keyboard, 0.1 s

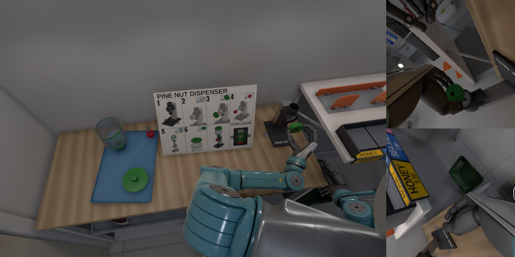R 493 749 314, -14 0 99, 38 92 6, 7, tips 15 36 124, 21 58 125, 4 58 125. L 395 696 443, -14 1 99, -96 24 -14, 44, tips 15 -16 124, 21 -75 125, 5 -75 125. Base. Camera 836, -2 84 55, 100 3 0

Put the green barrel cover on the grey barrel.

L> w3 x15
